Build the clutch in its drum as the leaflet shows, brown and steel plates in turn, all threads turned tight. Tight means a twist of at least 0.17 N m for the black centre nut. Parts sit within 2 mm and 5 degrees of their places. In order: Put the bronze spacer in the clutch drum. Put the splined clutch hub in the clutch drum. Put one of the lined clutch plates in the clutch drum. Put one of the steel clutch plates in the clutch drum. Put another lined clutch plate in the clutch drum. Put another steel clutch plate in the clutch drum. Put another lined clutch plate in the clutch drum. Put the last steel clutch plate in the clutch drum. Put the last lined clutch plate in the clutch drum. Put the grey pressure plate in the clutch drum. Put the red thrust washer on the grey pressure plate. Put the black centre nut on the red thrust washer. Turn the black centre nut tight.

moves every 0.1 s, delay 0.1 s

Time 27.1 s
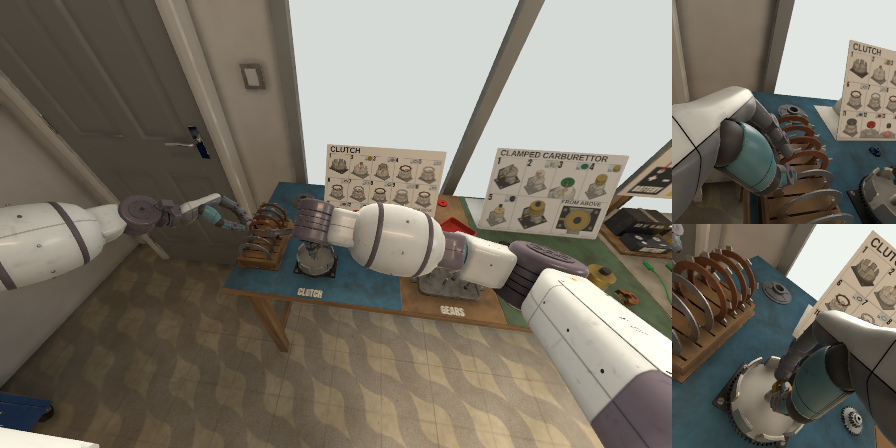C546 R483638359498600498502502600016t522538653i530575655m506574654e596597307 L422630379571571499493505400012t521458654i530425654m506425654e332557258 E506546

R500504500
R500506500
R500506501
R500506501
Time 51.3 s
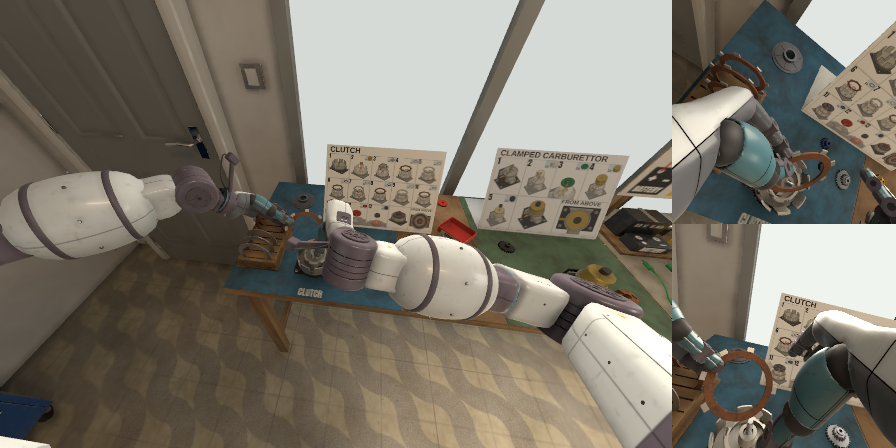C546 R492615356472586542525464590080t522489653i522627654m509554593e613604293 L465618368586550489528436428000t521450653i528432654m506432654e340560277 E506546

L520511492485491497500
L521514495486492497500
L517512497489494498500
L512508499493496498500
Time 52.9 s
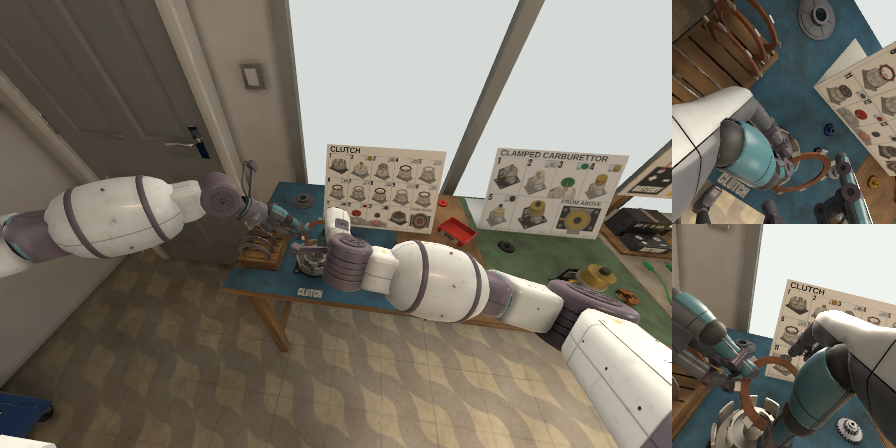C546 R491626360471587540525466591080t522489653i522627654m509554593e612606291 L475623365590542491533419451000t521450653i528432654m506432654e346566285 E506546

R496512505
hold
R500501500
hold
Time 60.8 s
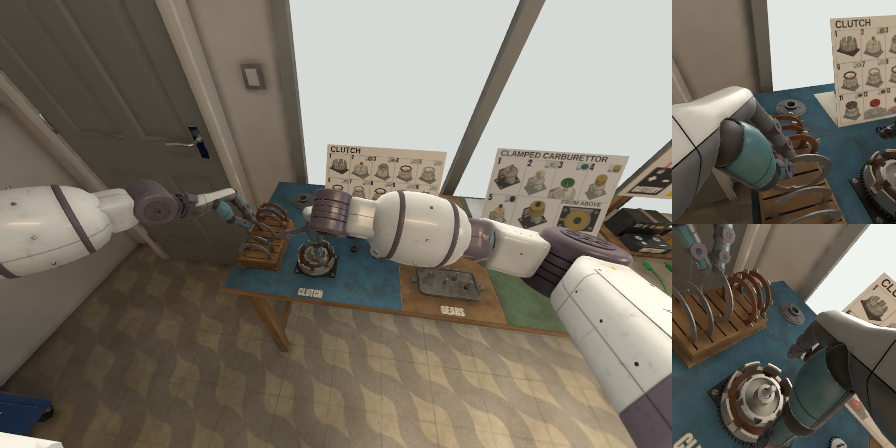C546 R486630359498600505477495597078t522490653i522622655m509554593e607587307 L431624376551586500490505401000t522451653i532436654m505434654e333553262 E506546

R511482496514507511500 L536479495489492495500
R510482496514508511500 L527492496487490494500
R509483495513508511500 L519502496486489493500
R508483495513507511500e513513482 L517503495486489492500
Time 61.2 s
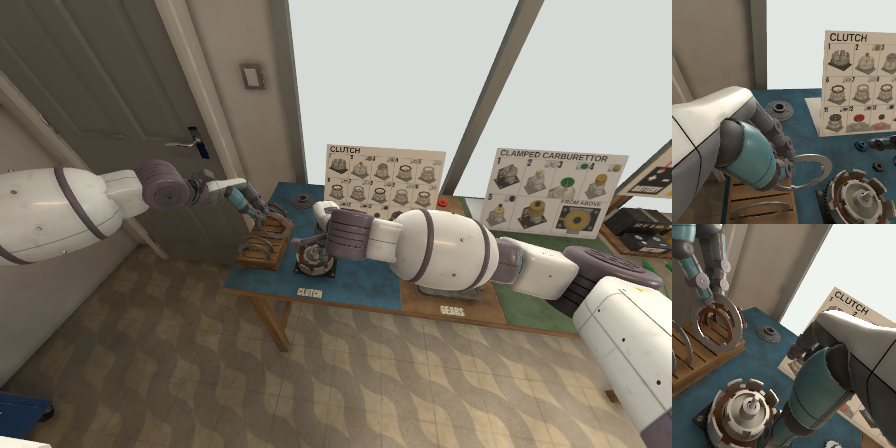C546 R489622358483595525489473596078t522490653i522622655m509554593e615592299 L444615374557582494501492400000t522451653i532436654m505434654e335555267 E506546

R507486496511506509500e510510485 L517504495486489492500
R506490497508504506500e506508489 L518505495486489493500
R503495499505502504500e503506494 L518505495486489493500
Re501503498 L517506495485489493500
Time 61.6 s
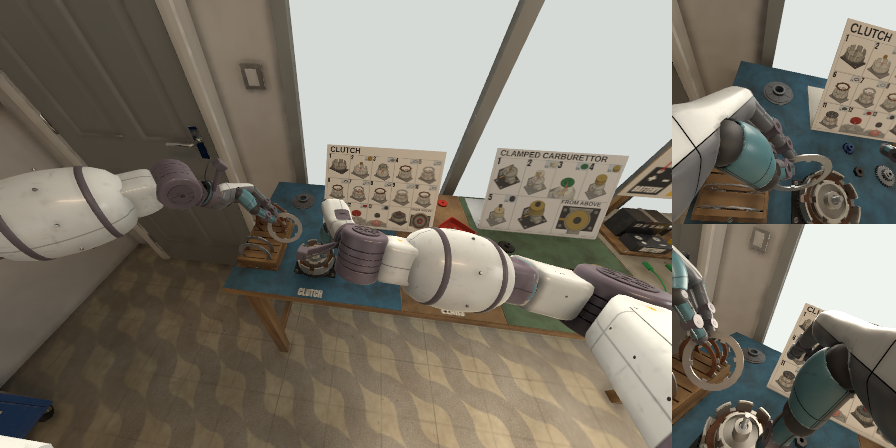C546 R492615357474588541502458591078t522490653i522622655m509554593e619597293 L452616372567573488515471405000t522451653i532436654m505434654e337557272 E506546

L517505495485489493500
L517504495486489493500e507503512
L517505494486489493500
L517504494486489493500
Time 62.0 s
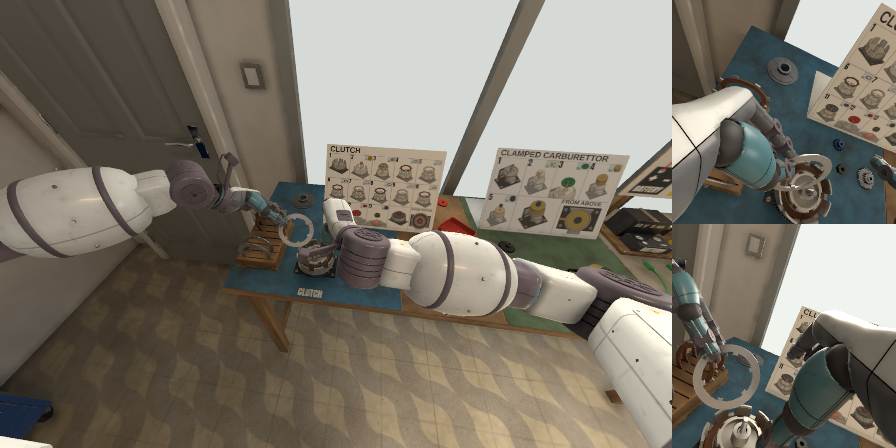C546 R492614357473587542503457590078t522490653i522622655m509554593e620597292 L459618369576563486525450417000t522451653i532436654m505434654e340560276 E506546

L518506494485488493500t505469486
L518507495486488493500
L520509495486489493500
L521510496486490493500
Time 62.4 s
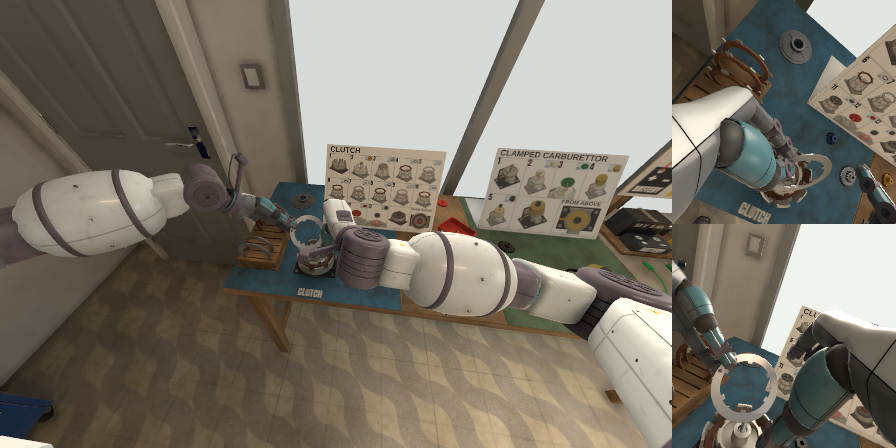C546 R492615357473587542503457590078t522490653i522622655m509554593e620597292 L467620367585551488532432434000t522451653i532436654m505434654e343563281 E506546

L519509497489492495500
L513507498492494497500
L508504499496497498500
hold
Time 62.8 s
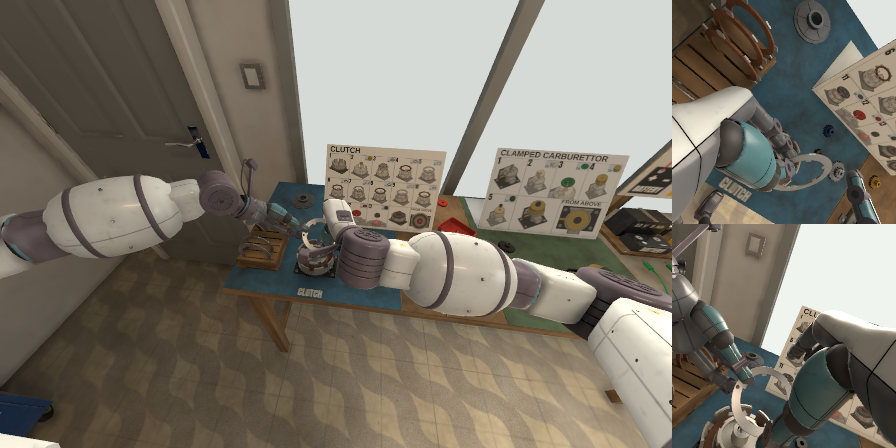C546 R492615357473587542503457590078t522490653i522622655m509554593e620597292 L475623366590543491533420450000t522451653i532436654m505434654e346567285 E506546

hold
L499500500500500500500
hold
R499509503501501499500 L500500500
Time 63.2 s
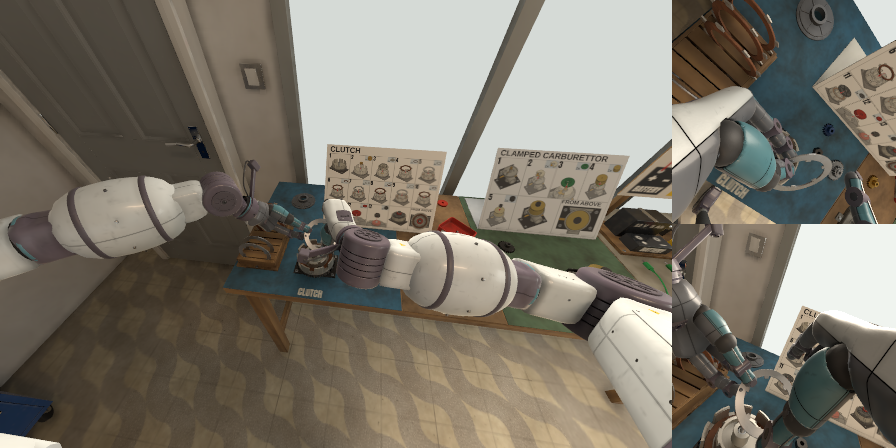C546 R492615357473587542503457590078t522490653i522622655m509554593e620597292 L476624366590542491533419451000t522451653i532436654m505434654e347567285 E506546

R498522508502502499500
R496529511502503500500
R496527511e492513497
R496522509501501500500e493507500
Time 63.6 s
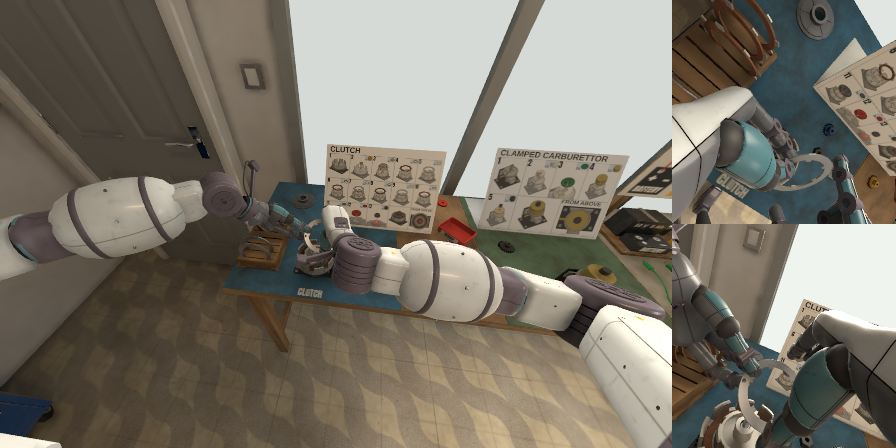C546 R491623360475586545505455589078t522490653i522622655m509554593e618602290 L476624366590542491533419451000t522451653i532436654m505434654e347567285 E506546

R496517508
R497510505
Ri500505498
Ri500506498 Lt505469486i497522489m501510494
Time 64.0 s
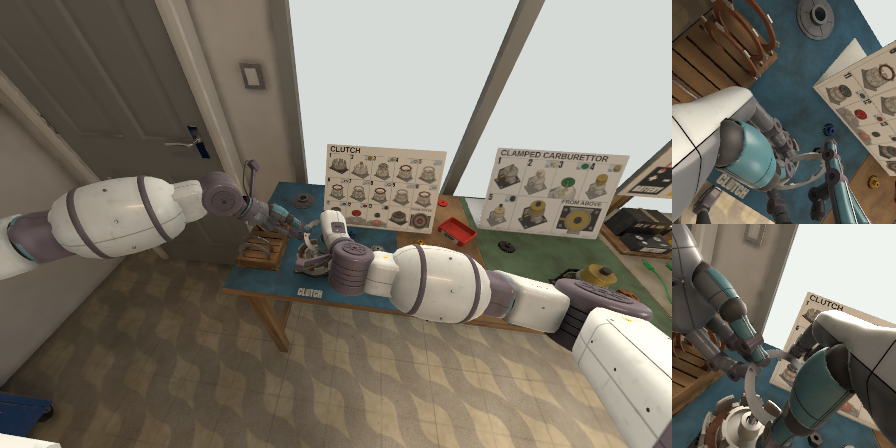C546 R490629363475586545505455589078t522490653i522622655m509554593e615604290 L476624366590542491533419451000t522451653i532435655m505434654e347567285 E506546

Rt500502501i500504499
Rt500507501i500502500
Li501520491
Rt500501500i500499500
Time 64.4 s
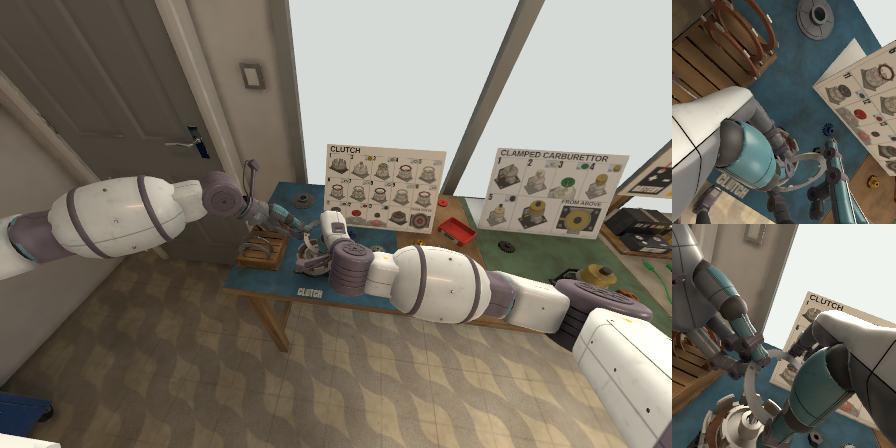C546 R490629363475586545505455589075t522494654i522624654m509554593e615604290 L476623366590542491533419451000t521451653i527435654m505435653e347567285 E506546

Rt500501501i500495502m500500499
Rt500507502i500490503m500500496
Rt500514503i500485503
Rm500500496
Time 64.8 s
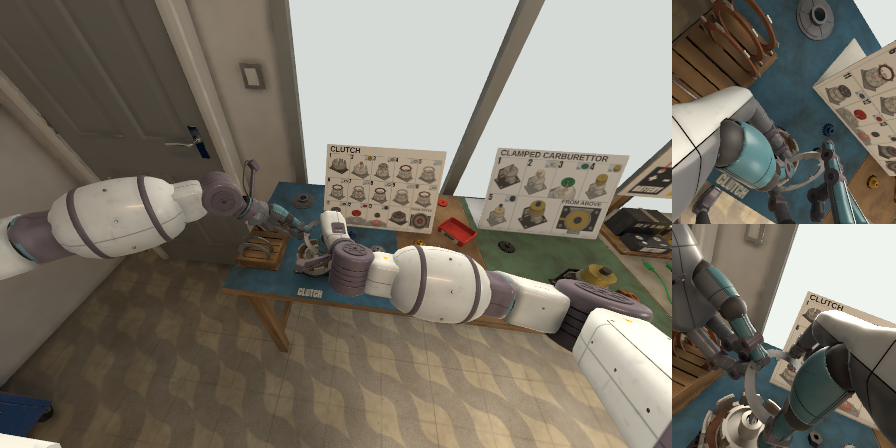C546 R490629363475586545505455589071t521495654i521619656m509555590e616604290 L476624366590542491533419451000t521451653i526435654m505435653e346567285 E506546

Rm500500496
R499500500t502512502m500500496
Rm500500496 Lm501508496
Rm500500496
